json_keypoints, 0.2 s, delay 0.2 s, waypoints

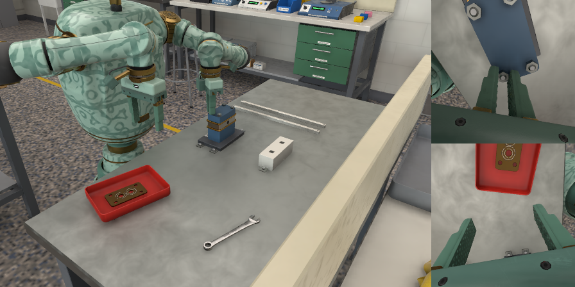R 451 -244 211, 0 0 -100, -100 -4 0, 74. L 432 59 126, 0 0 -100, 82 -57 1, 13. Base. Camera 1072 -790 629, -51 69 -51, 81 59 0
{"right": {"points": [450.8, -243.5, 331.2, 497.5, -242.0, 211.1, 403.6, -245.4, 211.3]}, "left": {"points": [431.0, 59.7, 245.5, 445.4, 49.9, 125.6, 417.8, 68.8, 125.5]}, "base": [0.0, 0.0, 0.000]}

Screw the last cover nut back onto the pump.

{"right": {"points": [449.7, -244.5, 331.1, 497.1, -242.3, 211.2, 403.2, -246.4, 210.9]}, "left": {"points": [431.0, 59.6, 245.6, 438.6, 54.0, 125.5, 422.0, 65.6, 125.6]}, "base": [-0.2, -0.1, 0.000]}
